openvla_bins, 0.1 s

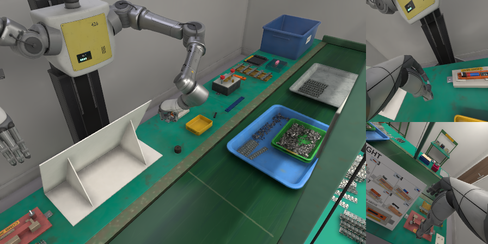R -475 66 722, 0 78 63, 76 41 -51, 104, tips 9 -10 133, 25 112 135, 7 113 135, -11 113 131. L -67 -11 1178, -10 66 75, 97 23 -7, 1, tips 18 -38 122, 19 -64 124, 7 -48 71, -11 -45 64. Base. Camera 1552, 0 -78 -62

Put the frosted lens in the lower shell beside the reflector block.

128 128 128 128 128 128 255 128 128 128 128 128 128 128 128 128 128 128 128 130 121 139 128 139 137 0 128 128 128 128 128 128 128 128 128 128 128 128 128 128 128
